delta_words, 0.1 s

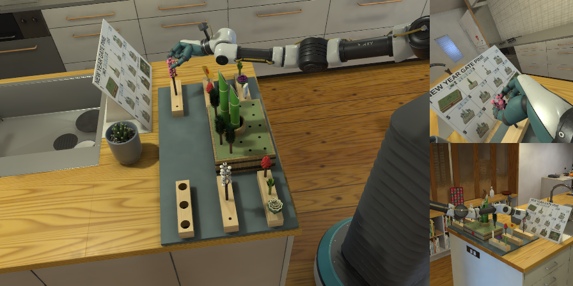R -211 850 1192, -76 50 -42, -49 0 87, 15, tips 15 26 124, 15 67 125, 6 44 66, -10 40 59, -21 40 54. Base. Camera 1054, -4 74 67, 100 6 0

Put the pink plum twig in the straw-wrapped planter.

R right 1 up 33 close 15t501513497i502487497m500500499r500501499l500500499 B500500500
